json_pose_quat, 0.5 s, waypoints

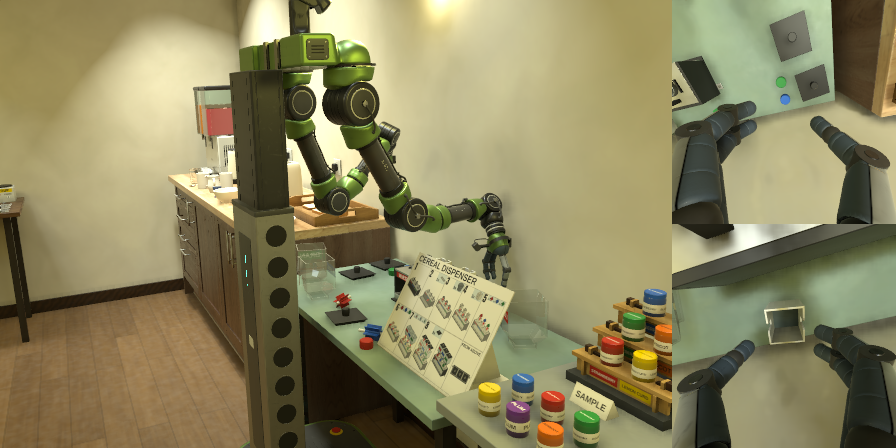R 595 -209 866, 0 0 -100, 16 99 0, 66, tips 0 -42 146, 12 41 146, -12 41 147. L 505 367 1090, 0 0 -100, 32 95 0, 59, tips 0 38 145, 12 -38 146, -12 -38 147. Base. Camera -647 -1747 1494, 39 89 -22, 91 -41 -4
{"right": {"position": [0.595, -0.209, 0.866], "rotation": [0.002, 0.080, 0.997, -0.002], "gripper": 0.066, "thumb": [0.000, -0.042, 0.146], "index": [0.012, 0.041, 0.146], "middle": [-0.012, 0.041, 0.147]}, "left": {"position": [0.505, 0.367, 1.090], "rotation": [0.001, 0.163, 0.987, 0.002], "gripper": 0.059, "thumb": [0.000, 0.038, 0.145], "index": [0.012, -0.038, 0.146], "middle": [-0.012, -0.038, 0.147]}, "base": [0.000, 0.000, 0.000]}

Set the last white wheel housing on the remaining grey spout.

{"right": {"position": [0.596, -0.206, 0.817], "index": [0.012, 0.041, 0.147]}, "left": {"rotation": [0.000, 0.163, 0.987, 0.003], "gripper": 0.060, "thumb": [0.000, 0.039, 0.145], "middle": [-0.012, -0.038, 0.146]}}
